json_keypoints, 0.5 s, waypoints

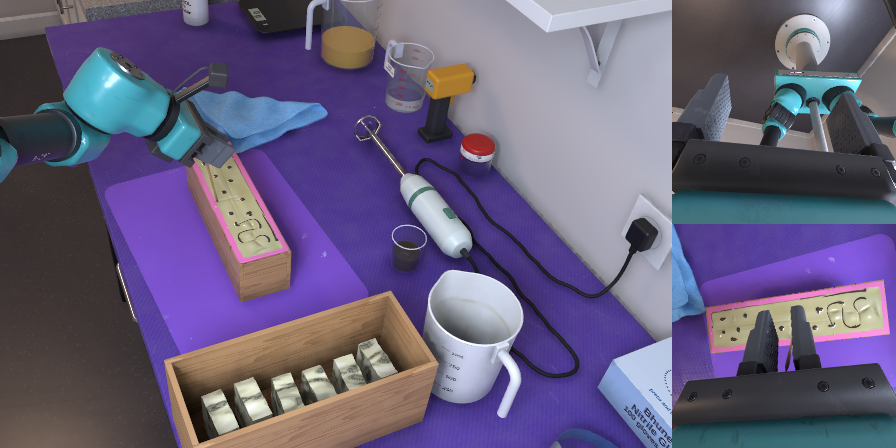R 801 46 184, 70 -17 -69, -24 -97 0, 16. L 488 212 506, 0 0 -100, -13 -99 0, 94. Camera 378 -672 827, 50 53 -69, 77 -63 7
{"right": {"points": [717.5, 67.3, 266.9, 805.8, 64.1, 183.6, 797.0, 28.8, 183.6]}, "left": {"points": [488.1, 211.7, 625.8, 480.9, 155.0, 505.8, 495.4, 268.1, 505.7]}}

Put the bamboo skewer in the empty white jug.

{"right": {"points": [713.3, 69.1, 268.8, 802.5, 69.4, 185.5, 791.6, 26.5, 185.4]}, "left": {"points": [488.1, 211.7, 625.8, 480.9, 155.1, 505.9, 495.4, 268.1, 505.8]}}
